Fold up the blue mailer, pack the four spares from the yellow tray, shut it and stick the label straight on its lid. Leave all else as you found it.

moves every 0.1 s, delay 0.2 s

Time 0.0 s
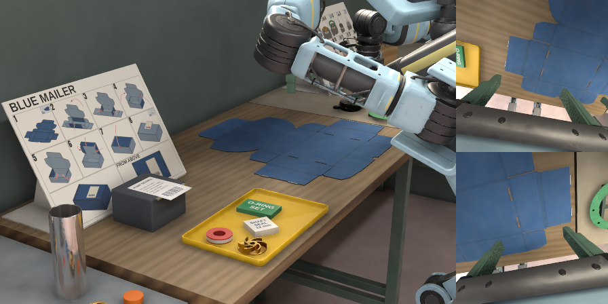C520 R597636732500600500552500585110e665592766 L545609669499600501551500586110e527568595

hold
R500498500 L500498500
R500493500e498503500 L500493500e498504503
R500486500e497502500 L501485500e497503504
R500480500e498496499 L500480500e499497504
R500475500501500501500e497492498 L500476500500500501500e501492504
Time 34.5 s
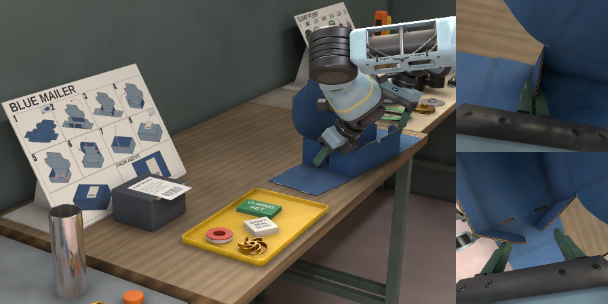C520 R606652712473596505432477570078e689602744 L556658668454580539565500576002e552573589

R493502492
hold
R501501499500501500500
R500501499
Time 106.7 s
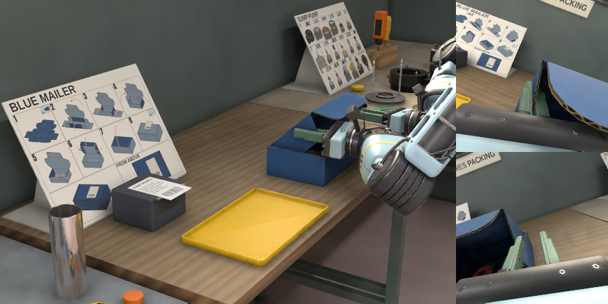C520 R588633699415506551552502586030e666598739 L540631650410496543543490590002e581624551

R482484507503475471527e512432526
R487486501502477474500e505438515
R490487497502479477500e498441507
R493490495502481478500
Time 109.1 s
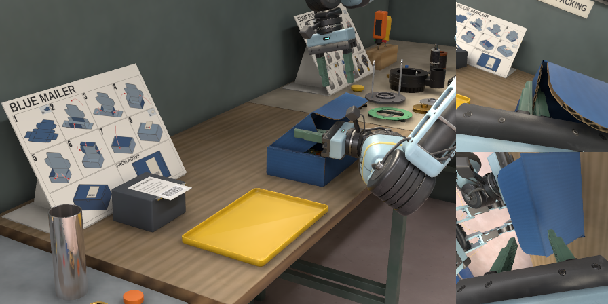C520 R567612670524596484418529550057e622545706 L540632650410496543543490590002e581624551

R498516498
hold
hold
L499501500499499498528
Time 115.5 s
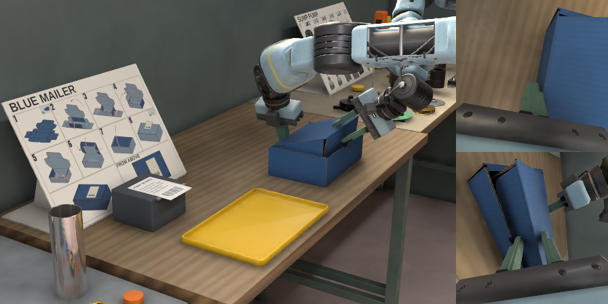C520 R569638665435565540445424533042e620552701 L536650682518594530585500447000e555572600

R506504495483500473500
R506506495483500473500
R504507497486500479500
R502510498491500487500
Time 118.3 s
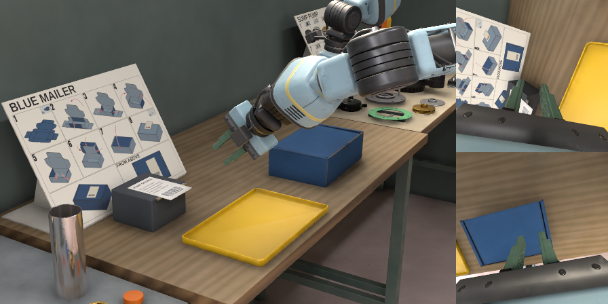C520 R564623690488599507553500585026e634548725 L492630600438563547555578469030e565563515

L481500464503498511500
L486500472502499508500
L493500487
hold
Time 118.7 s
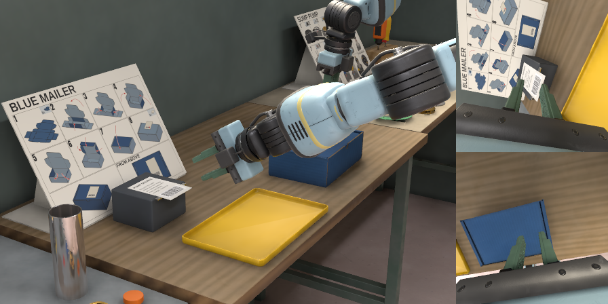C520 R564624690488599507552500585026e634548725 L483631582426548547541588475030e572567508

L500500501
hold
hold
hold
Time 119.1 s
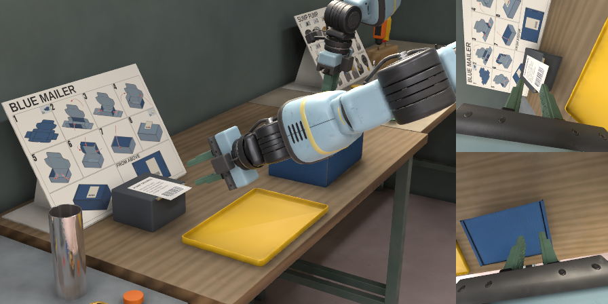C520 R564624690488599507552500585026e634548725 L482630580426547548540588475030e572567508

L501501500
hold
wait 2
L499505499502499504497
L499510499504499507497
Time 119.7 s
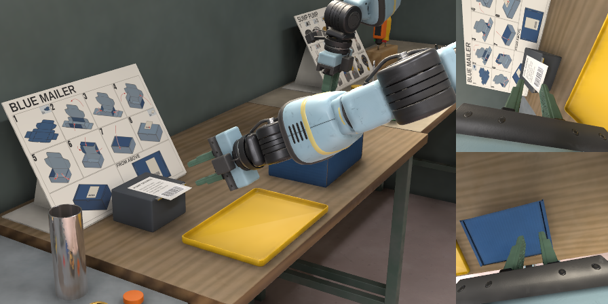C520 R564624690488599507552500585026e634548725 L482631580426547548540588475030e572567508

L499513499505499508500
L499510499505500508500
L499511499505500508500
L498511500505500508500e502520504
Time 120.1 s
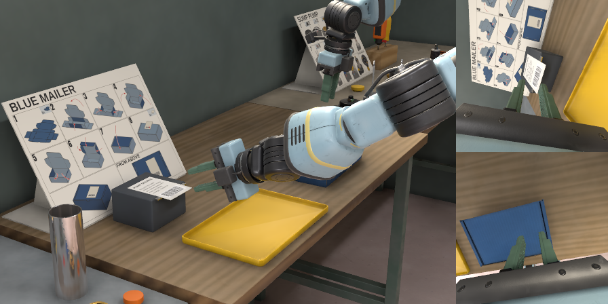C520 R564624690488599507552500585026e634548725 L482635580421535550530594481027e572573508

L489514506504500505500
L480517511502500503500
L477513514
R500500500 L481508512500499500489
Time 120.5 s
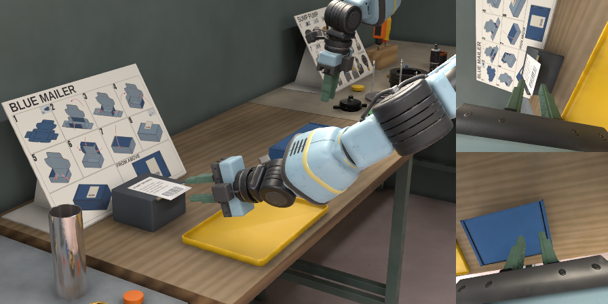C520 R564623690488599507552500585026e634548725 L477641582418526552522597487027e571583513

L489499507
L497495502500500500473
L500495499
hold
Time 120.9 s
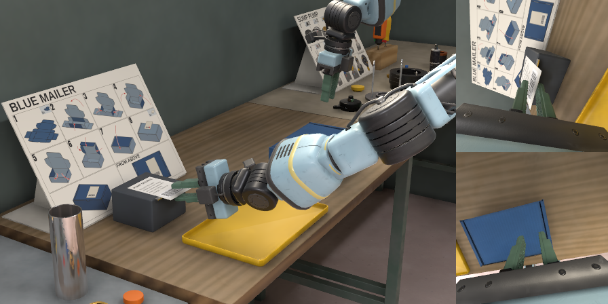C520 R564623690488599507552500585026e634548725 L472642585418526551522597487002e569586518

hold
hold
hold
L502488499
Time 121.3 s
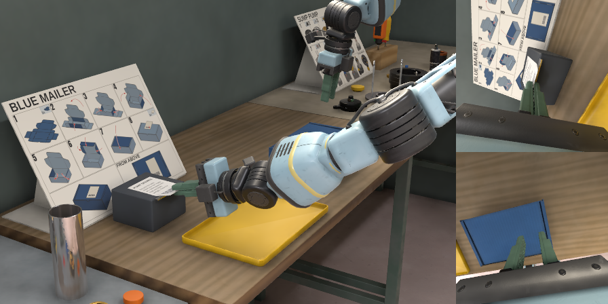C520 R564623690488599507552500585026e634548725 L472641585418526551522597487000e569586518

L505474497
L514461494
L522455496
L533466512
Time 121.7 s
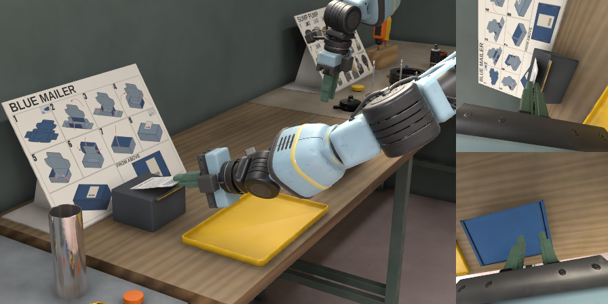C520 R564623690488599507552500585026e634548725 L475632584418526551522597487000e570579512

L542483530
L546494540
L546498542
L546500543e490510513
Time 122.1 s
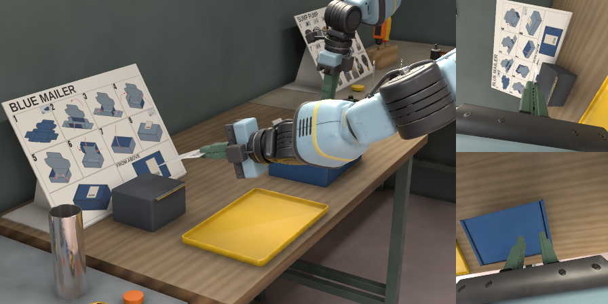C520 R564624690488599507552500585026e634548725 L492622594418526551522597487000e573573508

L545500543500499501500e487513517
L545499543
L545500542
L545500542
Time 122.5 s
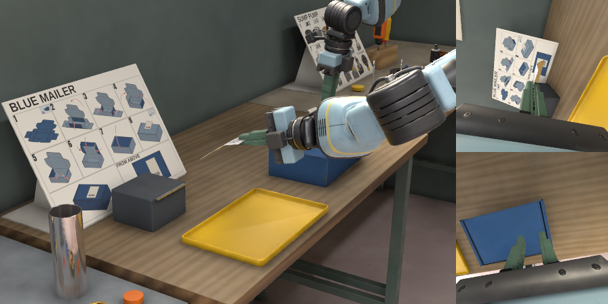C520 R564623690488599507552500585026e634548725 L512622613417525550522597486000e568579515

L545500542e486527536
L545500542e487529542
L545499543501499500500e490532547
L546500542e495534552
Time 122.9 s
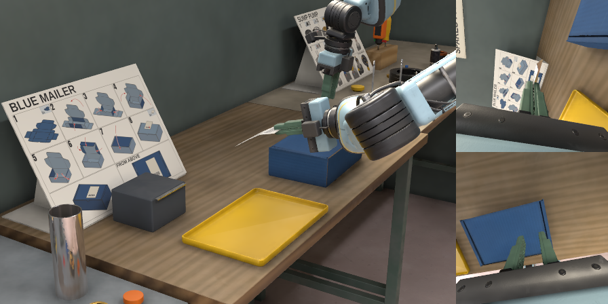C520 R564623690488599507552500585026e634548725 L532622631417525550521597486000e563590530

L545500542e499533556
L543503543e504531559
L540506545e509529561
L534511550500500500500e514526561
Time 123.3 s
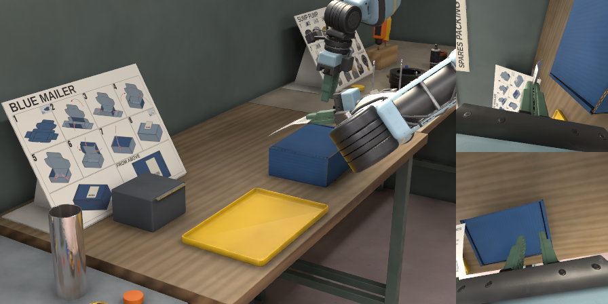C520 R565624690488599507552500585026e634548725 L551623649417525550522597487000e562605554

L526516548e517520554
L515510531
hold
L500501500
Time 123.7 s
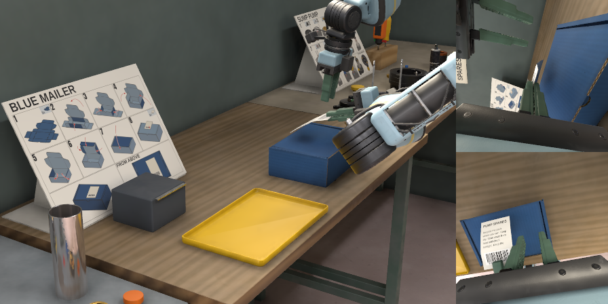C520 R564623690488599507552500585026e634548725 L563627668417525549521597487000e568613575

hold
R497502498 L499502499
R482511485500499500500 L499508499
R467522470 L498515498
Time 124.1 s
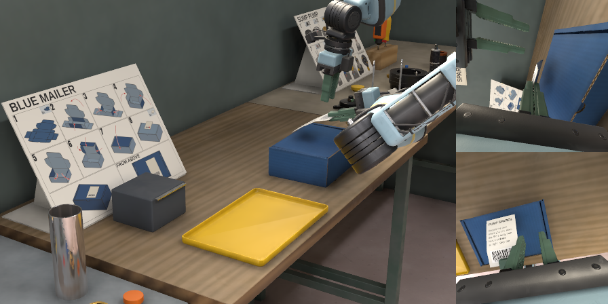C520 R564624689488599507552500585026e633548725 L563628668417525549522597487000e568613575

R465534467500499500500 L500518496500499499500
R471539474 L503516495
R484534486500499501500e488523474 L507516497500500500500
R495525495 L507515497
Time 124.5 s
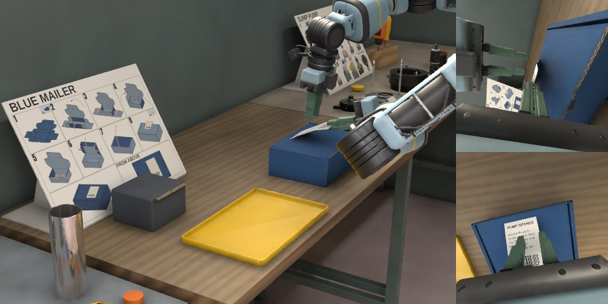C520 R551637678489599507551500586026e622560709 L563635667417526549523597487000e570616574

R499518500 L504510498
R500515500
R500508500
L500500500500500500513
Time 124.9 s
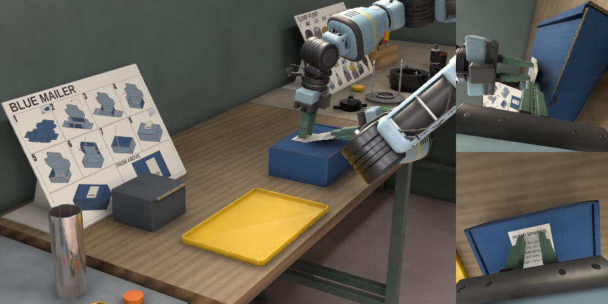C520 R549644677488599507551500586026e621565705 L565639666417525549522597487000e572617573

hold
hold
L500499500
L502498499500500500517
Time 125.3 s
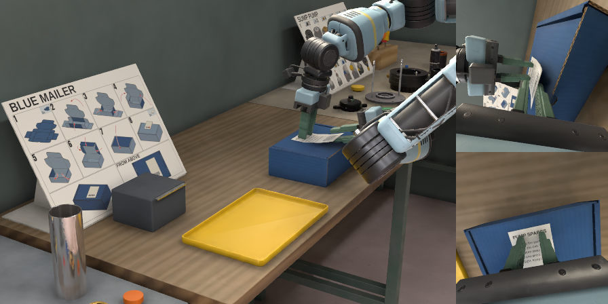C520 R549644677488599507551500586026e621565705 L565639666416525549522597487013e572618573

L513494490e500501498
R501506500 L523490479e501503492
R504497498 L517487469e498500481
R510488495 L503486464e494494471
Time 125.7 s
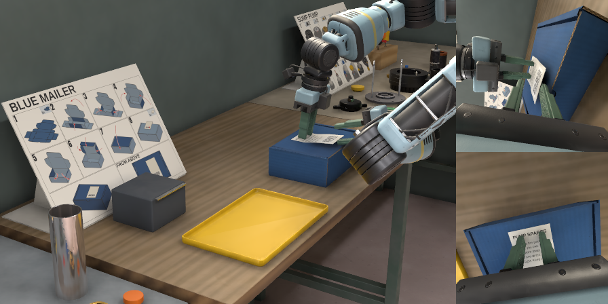C520 R549644677488599507551500586026e621565705 L570637661417526549522597487030e572618571

R517487490 L491484464e489487466
R523497487 L484482467e487482464
R517511491 L477480471e486478464
R505518497 L472479475e487474465
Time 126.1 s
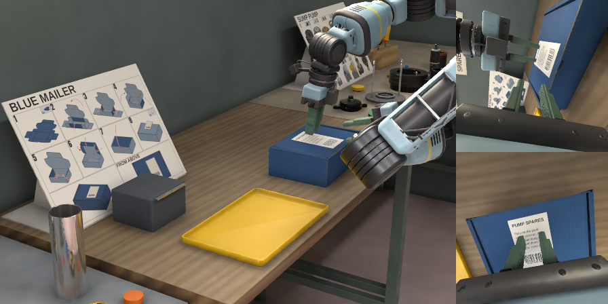C520 R556641672488599507551500586026e623560710 L568630646417526549522597487030e568613557

R500515500 L471480476e489472465
R500505500 L473481478e491472467
R504496498 L483489486
R509487495
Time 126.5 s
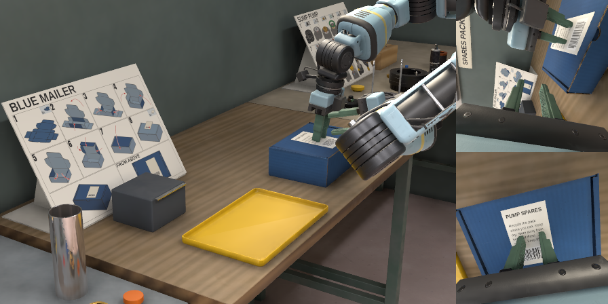C520 R558644672487599507551500586026e623562709 L557621635417526549522597487030e563602542

R517487490e503485506
R523497487
R517512490
R506520497
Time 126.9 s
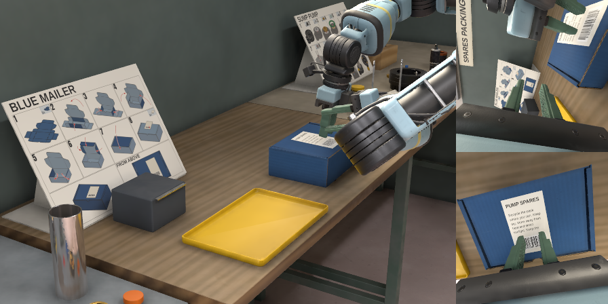C520 R564641668487599507551500586026e624557712 L555620634417525549522597487030e563600541

R500515500
hold
hold
hold
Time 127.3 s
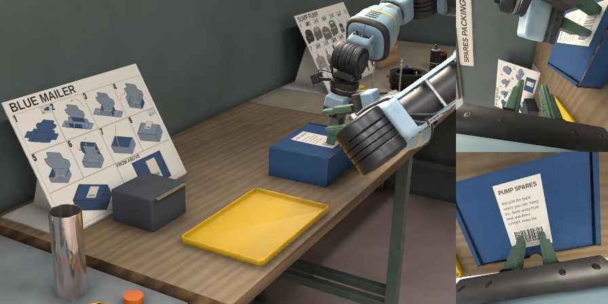C520 R566645667488599507551500586026e624560712 L555620634416525549522597487030e563600541

hold
hold
hold
L498500501
L497500501
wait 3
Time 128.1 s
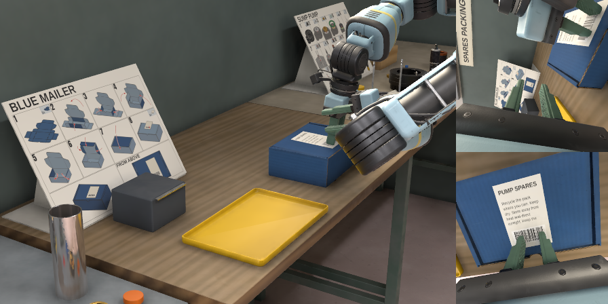C520 R566645667488599507551500586026e624560712 L555620634416525549522597487030e563600541

R500487504500500500540 L499500500
R501468510500500500540e506477511
R503460523500500500540
R507467535
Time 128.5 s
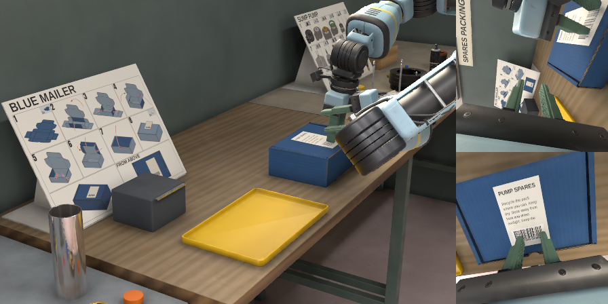C520 R566638669488599507551500586044e625555714 L554620634416526549522597487030e563600541

R508471543
R508474544500500500500
R507475543e526483526
R507476540
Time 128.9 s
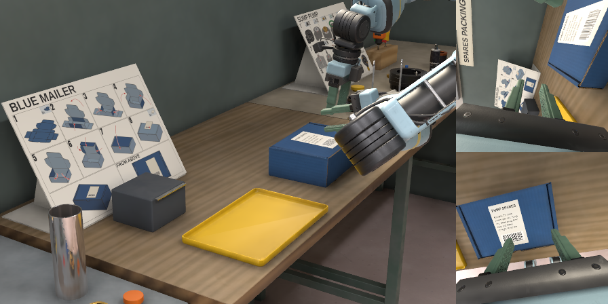C520 R569625686488599507551500586069e635548726 L555620635416525549522597487030e563600541

R505486524
R502496509
hold
hold
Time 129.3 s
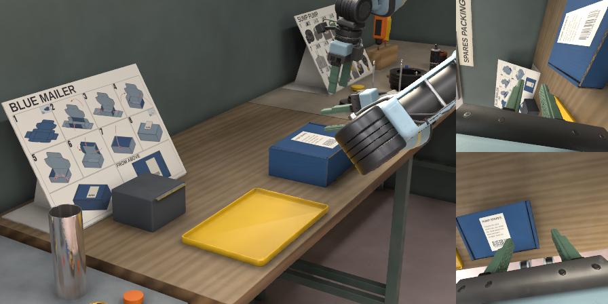C520 R572618697488599507551500586069e641544733 L555620634416526549522597487030e563600541

hold
hold
hold
hold
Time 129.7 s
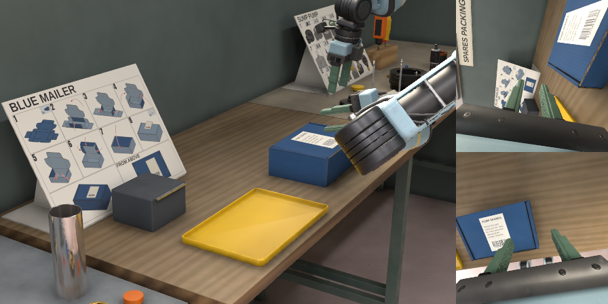C520 R572618697488599507551500586069e641544732 L555620634416525549522597487030e563600541

hold
hold
hold
hold
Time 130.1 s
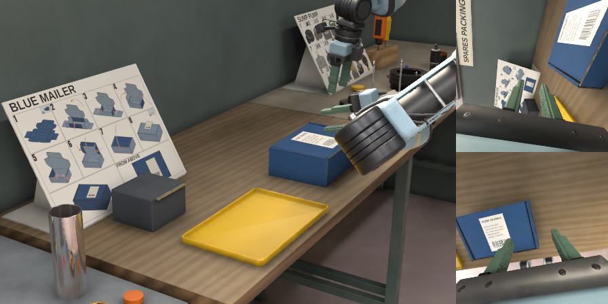C520 R572618697488599507551500586069e641544732 L555620634416525549522597487030e563600541

hold
hold
hold
hold
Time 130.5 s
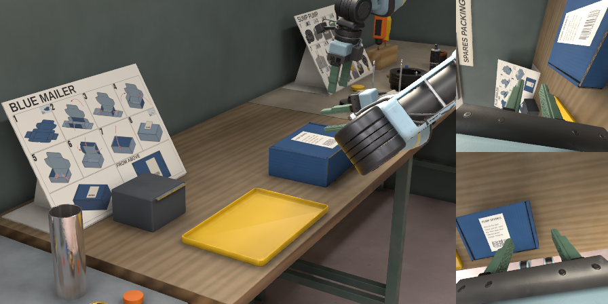C520 R572618697488599507551500586069e641544732 L555620634416525549522597487030e563600541

done
